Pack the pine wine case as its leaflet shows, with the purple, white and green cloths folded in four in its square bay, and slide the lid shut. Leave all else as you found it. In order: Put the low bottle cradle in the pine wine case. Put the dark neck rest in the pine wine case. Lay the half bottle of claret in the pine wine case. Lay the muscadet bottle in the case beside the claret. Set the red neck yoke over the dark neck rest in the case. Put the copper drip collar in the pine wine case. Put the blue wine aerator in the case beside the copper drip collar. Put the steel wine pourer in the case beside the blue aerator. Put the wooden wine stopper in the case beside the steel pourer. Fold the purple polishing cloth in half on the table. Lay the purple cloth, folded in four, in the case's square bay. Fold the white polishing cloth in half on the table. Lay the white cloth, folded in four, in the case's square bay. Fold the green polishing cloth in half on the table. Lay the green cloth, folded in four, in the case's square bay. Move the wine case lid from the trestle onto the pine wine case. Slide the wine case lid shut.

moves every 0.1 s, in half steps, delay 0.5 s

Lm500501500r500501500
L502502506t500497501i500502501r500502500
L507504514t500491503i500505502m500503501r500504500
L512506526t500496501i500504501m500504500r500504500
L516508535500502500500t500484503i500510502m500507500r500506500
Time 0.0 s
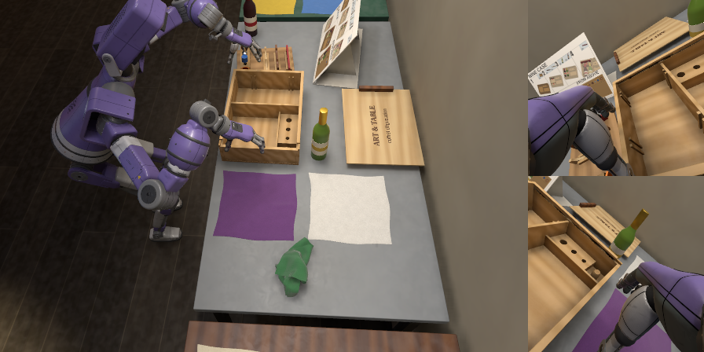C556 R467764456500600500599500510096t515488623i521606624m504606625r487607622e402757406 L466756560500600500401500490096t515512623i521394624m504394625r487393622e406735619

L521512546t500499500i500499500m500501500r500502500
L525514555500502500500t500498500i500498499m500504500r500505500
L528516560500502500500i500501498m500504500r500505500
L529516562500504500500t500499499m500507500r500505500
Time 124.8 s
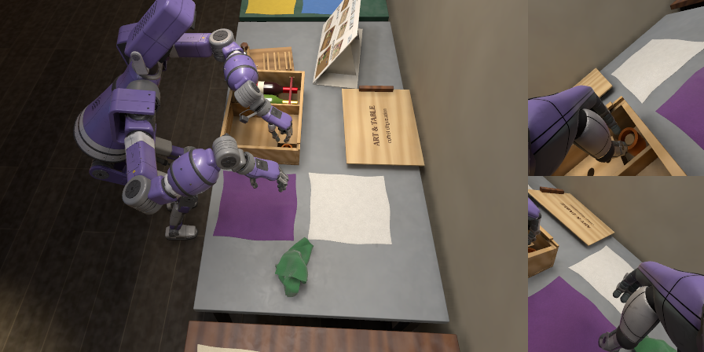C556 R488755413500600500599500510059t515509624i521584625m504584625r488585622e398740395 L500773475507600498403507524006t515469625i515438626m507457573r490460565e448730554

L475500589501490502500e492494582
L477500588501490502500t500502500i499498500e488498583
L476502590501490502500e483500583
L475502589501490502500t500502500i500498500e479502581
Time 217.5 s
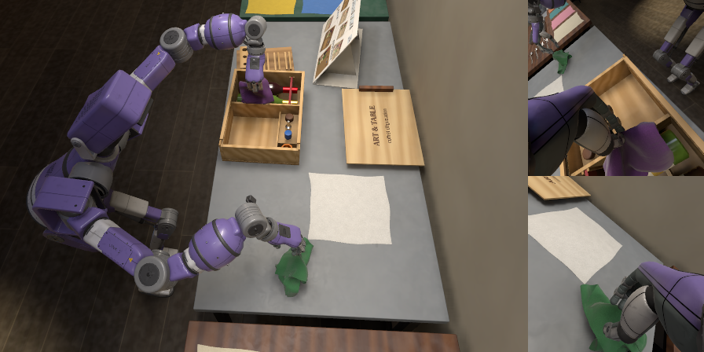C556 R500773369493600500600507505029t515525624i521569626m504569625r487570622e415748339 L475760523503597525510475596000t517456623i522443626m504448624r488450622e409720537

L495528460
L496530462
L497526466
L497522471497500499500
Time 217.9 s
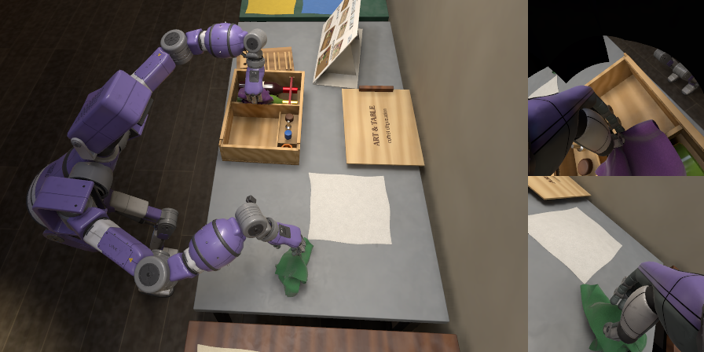C556 R500773369493600500600507505029t515525624i521569626m504569625r487570622e415748339 L474766514502596527510473596000t517456623i522443626m504448624r488450622e409723539

L497516478
L499512484
L499508491e499494498
L499504496
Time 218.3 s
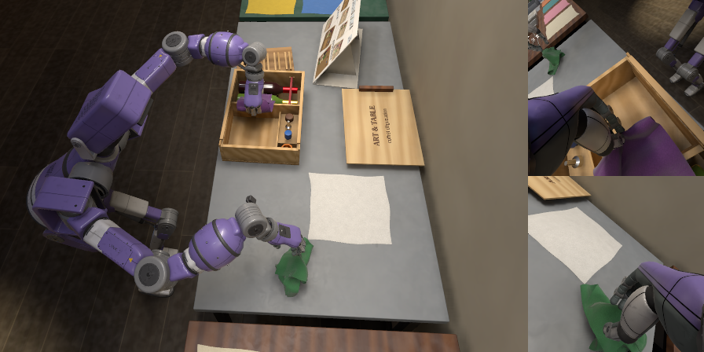C556 R500773369493600500600507505029t515525624i521569626m504569625r487570622e415748339 L473773506502596527510473596000t517456623i522443626m504448624r488450622e410725539

hold
hold
hold
hold
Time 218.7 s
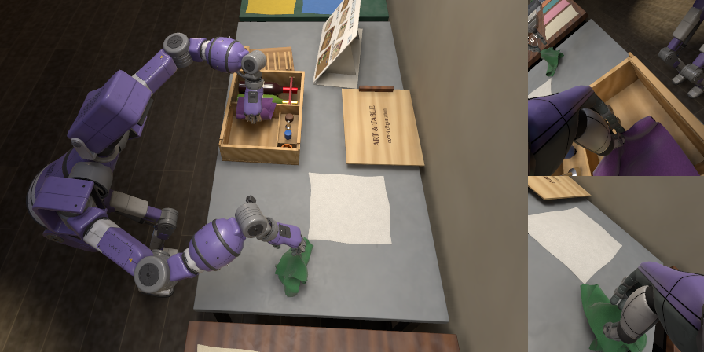C556 R500773369493600500600507505029t515525624i521569626m504569625r487570622e415748339 L473776501503597526510474596000t517456623i522443626m504448624r488450622e410725538

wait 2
L501504497500502500500
L499508496500504500500
L499510491498506501500
L498514487497508499500
L498520482497510499500
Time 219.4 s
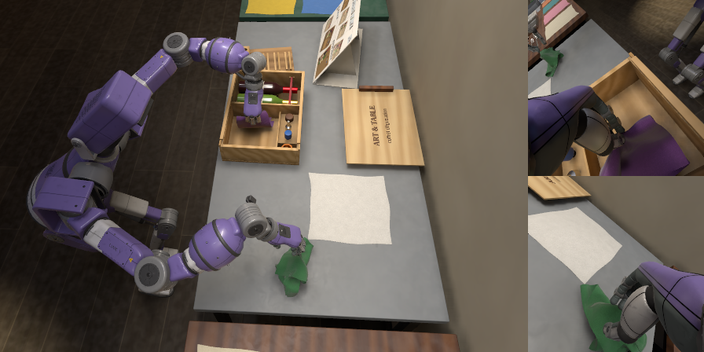C556 R500773369493600500600507505029t515525624i521569626m504569625r487570622e415748339 L473776501503597526510474596000t517456623i522443626m504448624r488450622e410725538

L498524482498510501500
L497524481498512501500
L497522481497512499500
L498524479497512499500
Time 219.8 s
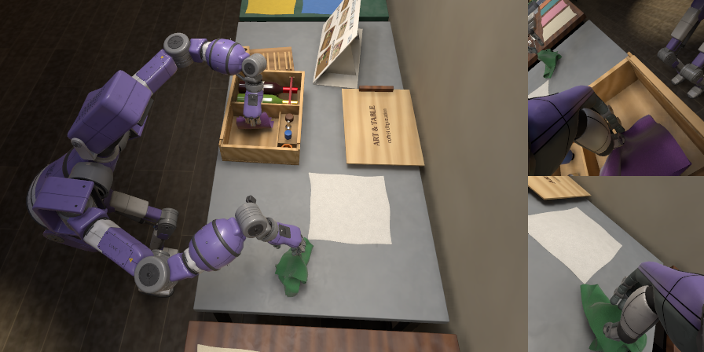C556 R500773369493600500600507505029t515525624i521569626m504569625r487570622e415748339 L473778499504597525514475596000t517456623i522443626m504448624r488450622e411726538

L498524479498512501500
L496524476497512502500
L498522475494510502500
L497522473492508503500
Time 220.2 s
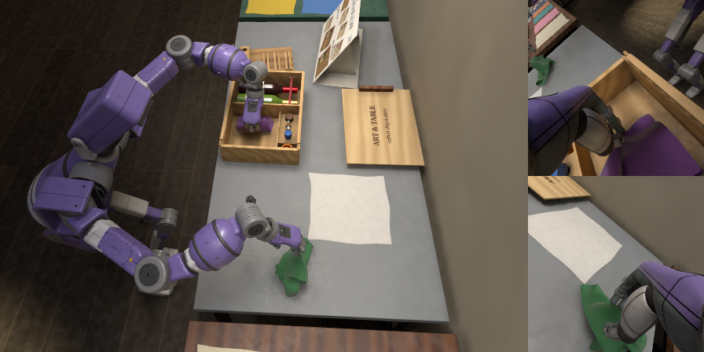C556 R500773369493600500600507505029t515525624i521569626m504569625r487570622e415748339 L472783495505597523522476595000t517456623i522443626m504448624r488450622e413728537

L498520475492506503500
L499518484494506502500
L500514493496504501500e504504499
L499510503e501500502
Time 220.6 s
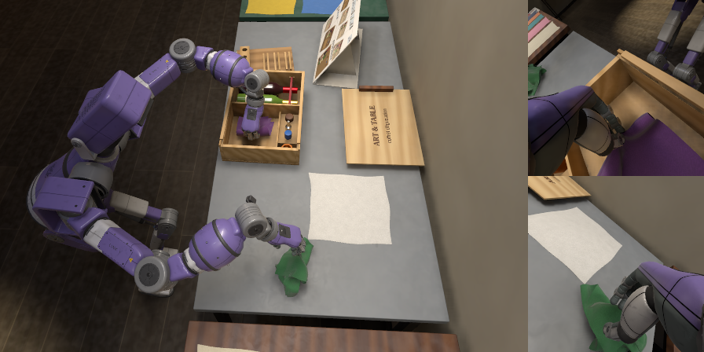C556 R500773369493600500600507505029t515525624i521569626m504569625r487570622e415748339 L472788490506598520530479593000t517456623i522443626m504448624r488450622e416731535

L501508509e499500503
hold
hold
hold
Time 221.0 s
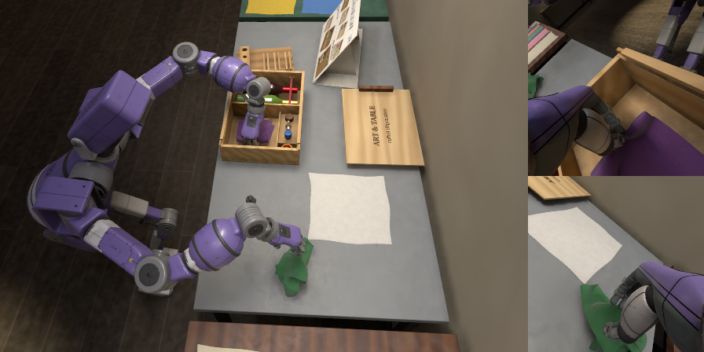C556 R500773369493600500600507505029t515525624i521569626m504569625r487570622e415748339 L471793485505599515535484592000t517456623i522443626m504448624r488450622e417733533

hold
hold
Lt500486494i498512495m500502499r500499500
Lt499496498i499506497m500498500r500495500
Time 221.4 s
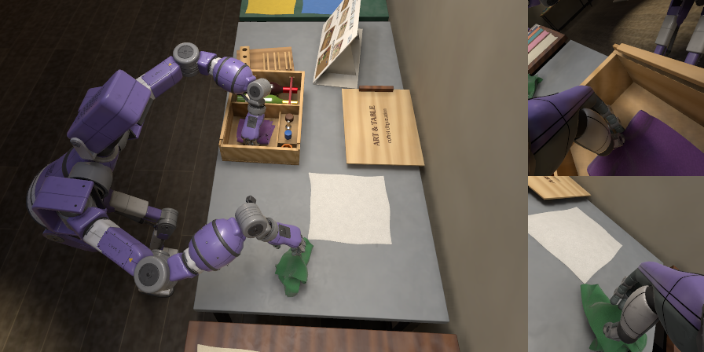C556 R500774369493600500600507505029t515525624i521569626m504569625r487570622e415748339 L472794486506599515535484592000t517456623i522443626m504448624r488450622e417733534

Lt498507501i499498499m500493501r500491500
Lt498512502i500496499m500492501r500491499
Lt499513502i500495500m500492501r500492500
Lt500508501m500496500
Lt500502500m500499500
hold
L500498500t500505500i500495500m500495500r500494500
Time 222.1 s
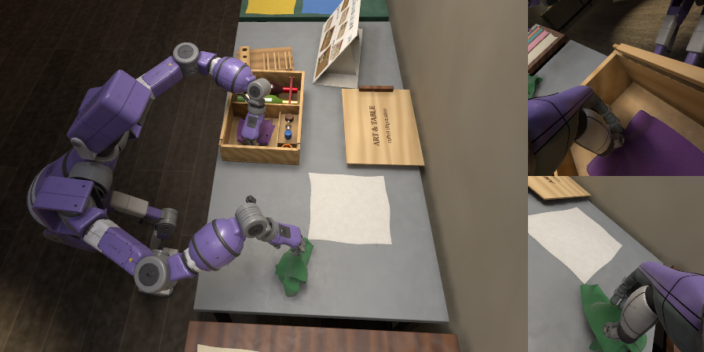C556 R500773369493600500600507505029t515525624i521569626m504569625r487570622e415748339 L472794486506599515535484592004t515461623i521442625m504442625r488443622e417733534

L500496500t500505500
L500494500t500505500i500495500m500495500r500495500
L500492500t500504500i500496500m500496500r500496500
L500484500
L500472500
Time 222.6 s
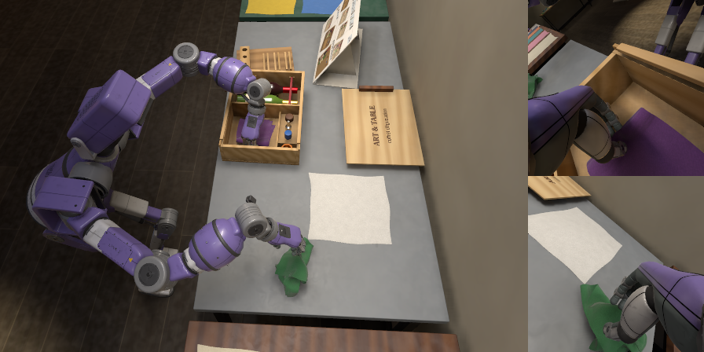C556 R500773369493600500600507505029t515525624i521569626m504569625r487570622e415748339 L472794486506599515535484592015t515468624i521438625m504438625r488438622e417733534

L500456500500496500500
L502438496498492501500
L506432494497486499500e494472499
L509448492497478499500e493474500
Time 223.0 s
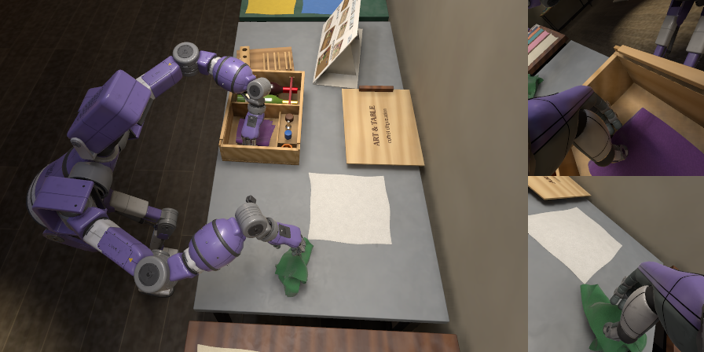C556 R500773369493600500600507505029t515525624i521569626m504569625r487570622e415748339 L472792486506599515535484592028t515475624i521431625m504431625r488431622e417732534

L511456491497474502500
L509462489497474502500
L509462489497474499500
L509464492497474499500
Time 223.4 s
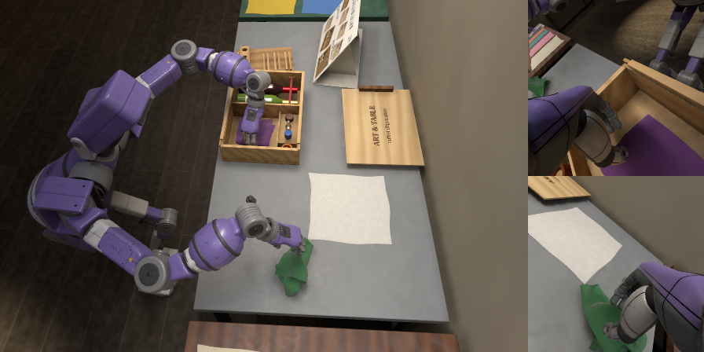C556 R500774369493600500600507505029t515525624i521569626m504569625r487570622e415748339 L472779486505599514530485594030t515475624i521431625m504431625r488430622e416728534

L509468492496478501500
L507476493497482499500
L504484495498488501500
hold
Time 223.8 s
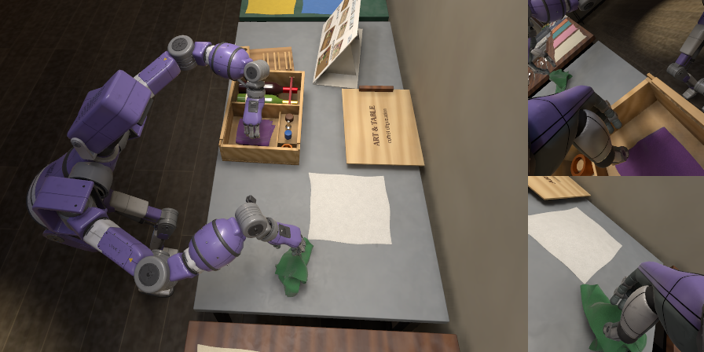C556 R500773369493600500600507505029t515525624i521569626m504569625r487570622e415748339 L474772484502599513513487598030t515475624i521431625m504431625r488430622e415724534

hold
hold
R504500502 L507500496499496498500
R506502506 L512500489499490498500
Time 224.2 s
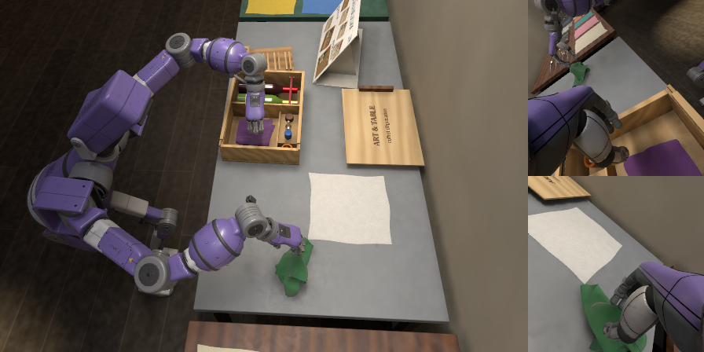C556 R500773369493600500600507505029t515525624i521569626m504569625r487570622e415748339 L475765482500599510497490599030t515475624i521431625m504431625r488430622e414722534

R511502509 L518500483500486500500e505488489
R516504513499502498500 L522498478500482500500
R519504518501502497500 L528496474499476498500
R521506520501500497500 L535498470498472497500
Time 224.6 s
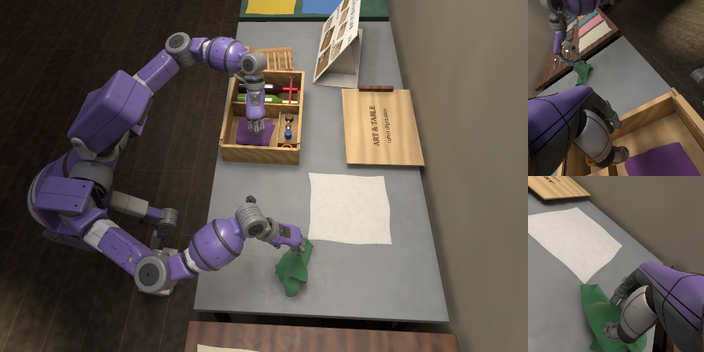C556 R501773369493600500600507505029t515525624i521569626m504569625r487570622e415748339 L476765481499600510495490599030t515475624i521431625m504431625r488430622e414722534

R523506521499500496500 L537498466496470498500
R523506521 L536496467497470499500
R523504521501502497500 L536496467499470498500
R522504519501502497500 L537496468498470497500
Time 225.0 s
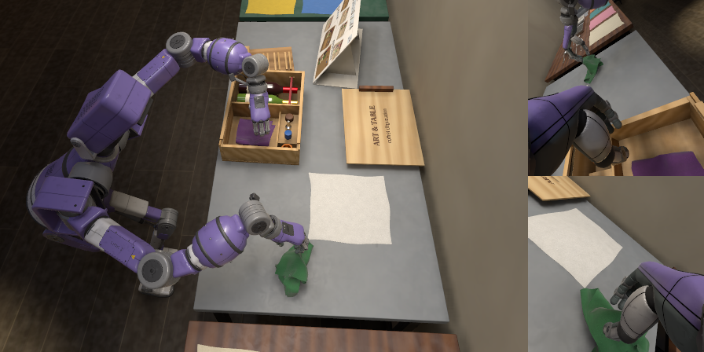C556 R504774372494600500600506504029t515525624i521569626m504569625r487570622e417748342 L482764476498600509478491597030t515475624i521431625m504431625r488430622e416720531

R522506519499502496500 L537496468496470498500e513482472
R523506521 L536496467497470499500
R523504521501500497500 L534498468499470498500
R523504521499500496500 L536498467498470497500
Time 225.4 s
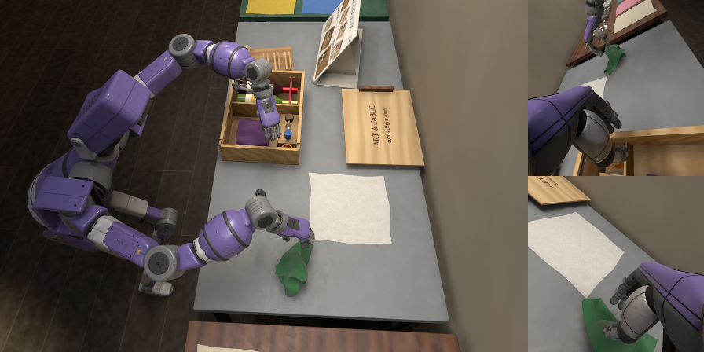C556 R510776377497600500600503503029t515525624i521569626m504569625r487570622e420748347 L490764468497600507457493590030t515475624i521431625m504431625r488430622e420719526

R523506521499502496500 L538500467498470497500
R523508521501502497500 L541504471498470497500
R522510519501500497500 L542510472498472497500e520506465
R521514520501500497500 L547516473498470497500
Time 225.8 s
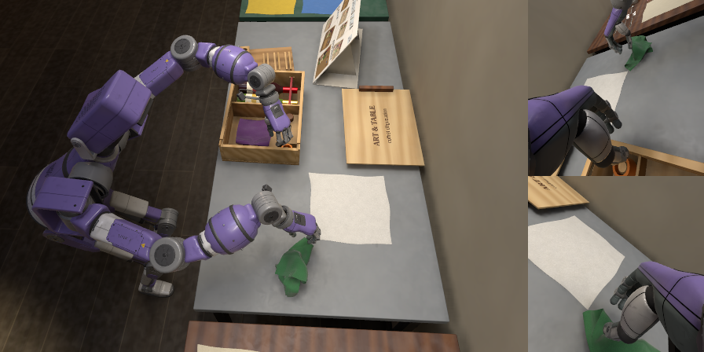C556 R514777381498600500600502503029t515525624i521569626m504569625r487570622e423747353 L497763462496600505440494579030t515475624i521431625m504431625r488430622e423715519

R518518517501502497500 L552524477499470498500
R518520512 L555528478499472496500
R515526512499500498500 L556534480499470496500
R514528510 L557534481498470497500
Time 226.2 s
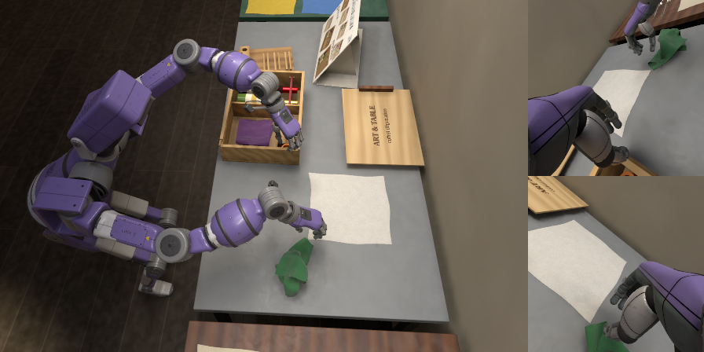C556 R520779386501600500600499502029t515525624i521569626m504569625r487570622e426747360 L507764455498600502421497562030t515475624i521431625m504431625r488430622e427715511

R510530508 L557536481498470497500
R509530506 L556542480499470496500
R508530504 L545556485501474494500
R508528504 L531570489501480497500
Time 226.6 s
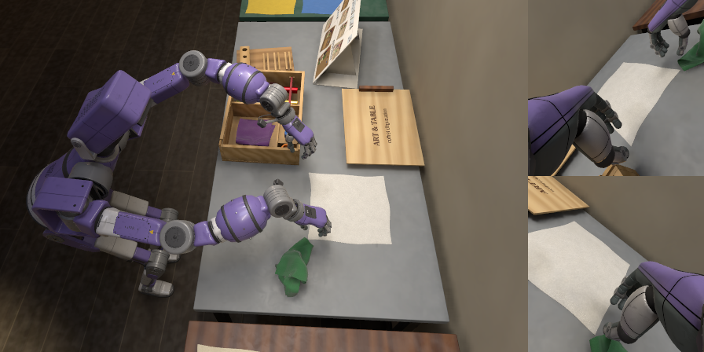C556 R523783388502600500600498501029t515525624i521569626m504569625r487570622e427747366 L517770450499600501411499545030t515475624i521431625m504431625r488430622e432718499

R506524506 L517570496499486498500
R505520504 L509562499499490498500
R505516504 L503548501502494499500
R504510502 L503532501
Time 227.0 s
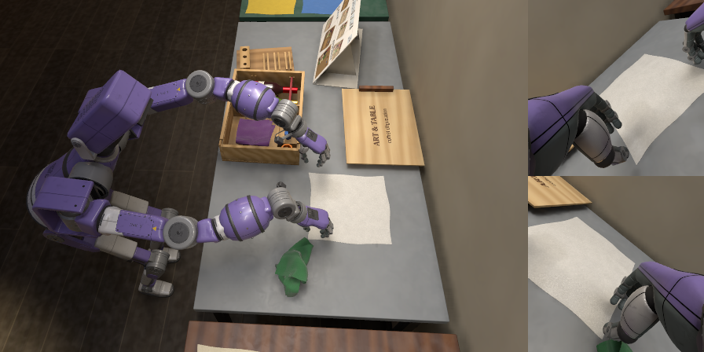C556 R525789390502600500600498501029t515525624i521569626m504569625r487570622e428750370 L529779446501600500403501525030t515475624i521431625m504431625r488430622e437727484

R503506501 L500516500
R500502500
L500500500
hold
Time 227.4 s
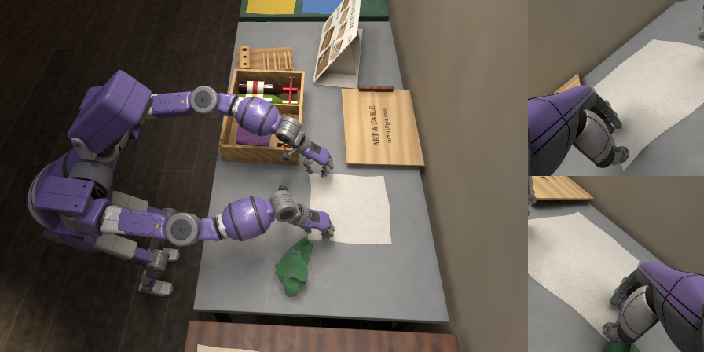C556 R526794391502600500600498501029t515525624i521569626m504569625r487570622e428751373 L531793446502600499401502517030t515475624i521431625m504431625r488430622e438735480

hold
R500502500 L500502500
R500506500 L502506499
R500510500 L502510499
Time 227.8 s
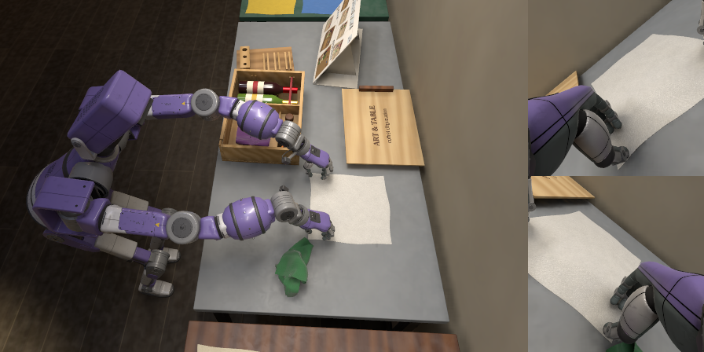C556 R527795391502600500600498501029t515525624i521569626m504569625r487570622e428751373 L531795446502600500401502517030t515475624i521431625m504431625r488430622e438737480

R500514500 L502514499
R500512500 L503510501500498500500
R500508500 L503506501
R500504500 L500504500
hold
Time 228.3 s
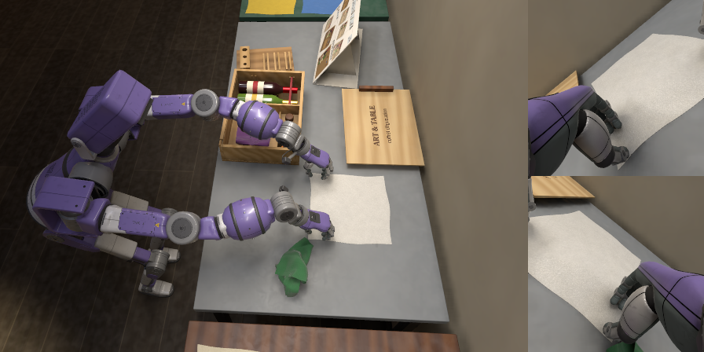C556 R527796391502600500600498501029t515525624i521569626m504569625r487570622e428752373 L531796446502600500401502517030t515475624i521431625m504431625r488430622e438738479

hold
hold
Rt500503500i500497500m500499500r500495500 Lt501497500i500501500r500504500
Rt501511498i500493498m500497499r500494500 Lt501489498i500506499m500502500r500506500
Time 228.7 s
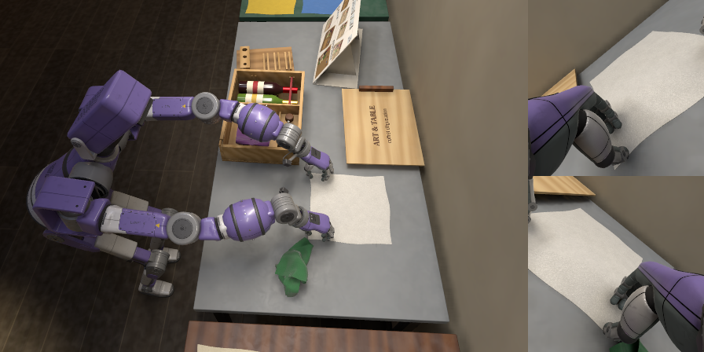C556 R527797391502600500600498501029t515525624i521569626m504569625r487570622e428752374 L532797446502600500401502516030t515476624i521431625m504431625r488430622e439739478

Rt502519495i500489497m500494498r500494500 Lt502481495i499510497m500505498
Rt500499500i500501500m500499500r500502500 Lt502480494i499511497m500506498
Rt499494502i500504502r501500500 Li499509498m500505499r500502500
Rt499498501i500501501m500500501r500497500 Li500505499m500504500r500502500
Rt501511497i500493498m500497499 Lt500497499r500503500
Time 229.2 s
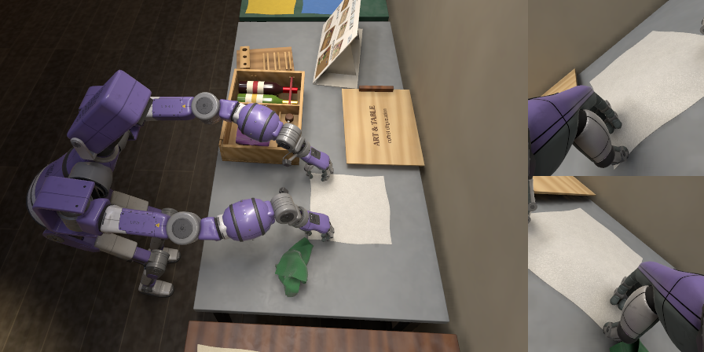C556 R527797391502600500600498501024t515528624i521566625m504568625r487566622e428752374 L532797446502600500401502516026t515472624i521432625m504431625r488433622e439739478

Rt501515496i500490497m500495499 Lt500501501i500502500r500503500
Rt502515495i499491497m500495498r500498500 Lt500498500i500504499m500502500r500503500
Rt501509497m500496499r500498500 Lt500499501i500503500r500503500
Rt500502500i500497500r500497500 Lt500494499i500506499m500503500
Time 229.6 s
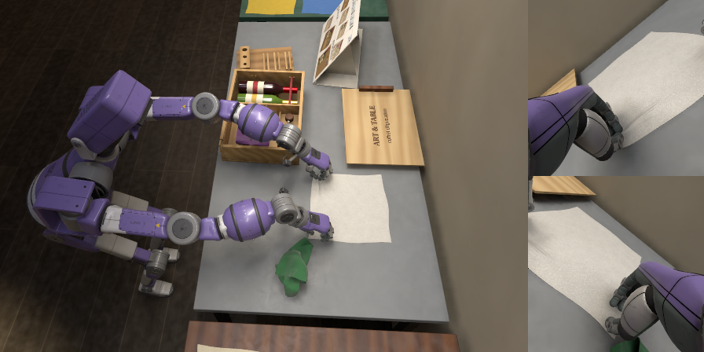C556 R527797391502600500600498501019t515532623i521565625m504566625r488565622e428752374 L532798446502600500401502516001t517455619i520441623m504438623r488437622e439739478

Rt499487505i501507503m500504502r500501500 Lt500493498m500503500r500502500
Rt499493503i500503502m500502502r500499500 Lt500491497i500507498m500504500r500502500
Rt499491504i500503502r500501500 Li500507498m500504499r500503500
Rt500499500i500501500m500501500r500497500 Lt501494498i500506498
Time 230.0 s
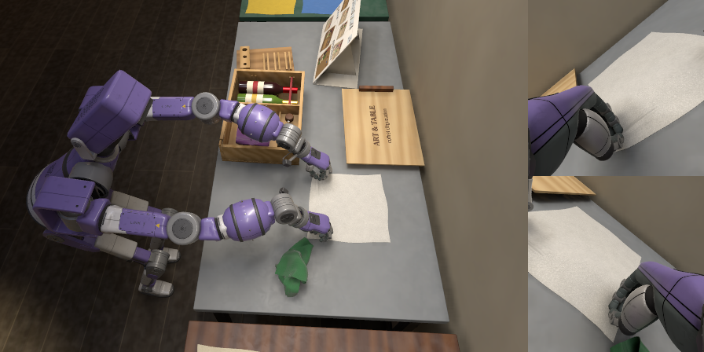C556 R527798391502600500600498501000t516546619i520556623m504561623r487561622e428752374 L532798446502600500401502516000t517456620i521442623m504440623r488440622e439739478

Rt501508497i500495498m500498499 Lt501497500i500505499m500502500r500503500
Rt502516494i500491496m500495498r500497500 Lt500501500i500503499m500501500
Rt501516494i500491497 Lt500503501i500502500
Rt501511496i500493498m500496499 Lt500498500i499504499m500502500r500501500
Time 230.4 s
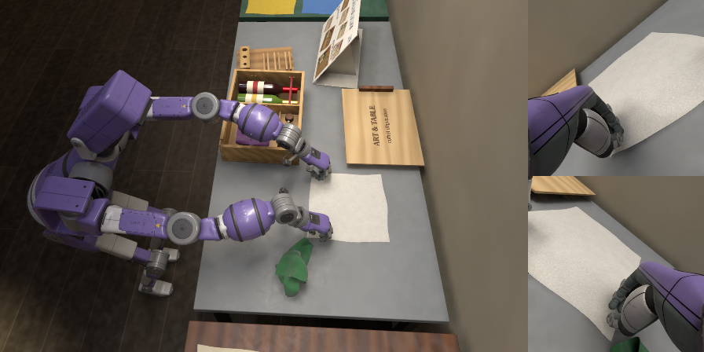C556 R527798391502600500600498501007t515538623i521560625m504562625r487560622e428752374 L532798446502600500401502516000t516453620i521444624m504442624r488443622e439739478

Ri499493498 Lt501495499i499505499
Rt499489504i500501501m500500502r500501500 Lt501492497i499506498m500503499
Rt500495502m500502501r500499500 Lt501495498i500505498r500502500
Rt500492503i500502501m500502502r500497500 Lt501489496i500508497m500504499
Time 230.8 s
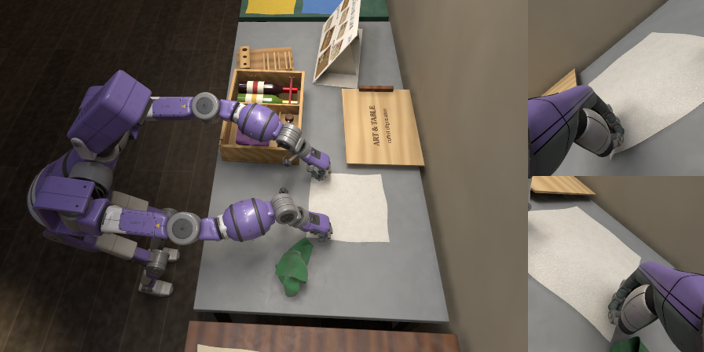C556 R527798391502600500600498501000t516547620i521556624m504558623r487557622e428752374 L532798446502600500401502516000t516456621i521445624m504443624r488446622e439739478

Rt500499502i500498501m500497501r500495500 Lt501488495i500509496m500504498
Rm500497501r500495500
Rt500501501i500497500m500495500r500494500 Lt502488494i499510496m500505498
Rt500504500i500495500m500495500r500494500
Rt500504500m500495500 Lt502488495
